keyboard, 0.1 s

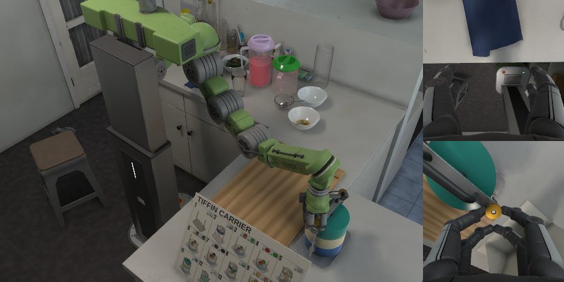R 273 1051 790, 0 100 0, 1 0 -100, 22, tips 18 -18 147, 18 20 147, -18 6 143, -18 -7 143. L -161 1102 1852, 0 100 0, 75 0 -66, 126, tips 18 74 147, 18 -74 147, -18 -74 147, -18 74 147. Base. Camera 1253, -3 66 75, 100 5 0

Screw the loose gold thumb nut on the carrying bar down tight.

R> s2 q5 thumb 0 -2 1 index 0 3 0 middle 0 1 0 ring 0 -1 0
